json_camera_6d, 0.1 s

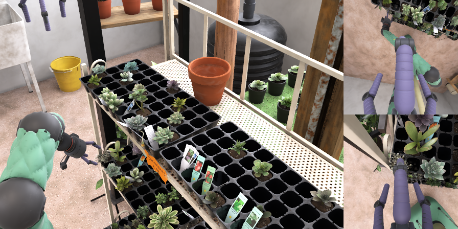R -350 182 1630, 47 37 80, 87 -5 -49, 72. L -358 -263 1050, 2 81 59, 98 10 -17, 102. Camera 1227, -2 -81 -59
{"right": {"position": [-0.350, 0.182, 1.630], "rotation": [0.142, -0.927, 0.347, 0.869, -0.051, -0.492], "gripper": 0.072}, "left": {"position": [-0.358, -0.263, 1.050], "rotation": [0.191, -0.584, 0.789, 0.981, 0.097, -0.166], "gripper": 0.102}}

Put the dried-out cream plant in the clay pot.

{"right": {"position": [-0.340, 0.193, 1.658], "rotation": [0.129, -0.947, 0.294, 0.843, -0.051, -0.535], "gripper": 0.072}, "left": {"position": [-0.358, -0.263, 1.050], "rotation": [0.191, -0.585, 0.788, 0.981, 0.097, -0.166], "gripper": 0.102}}
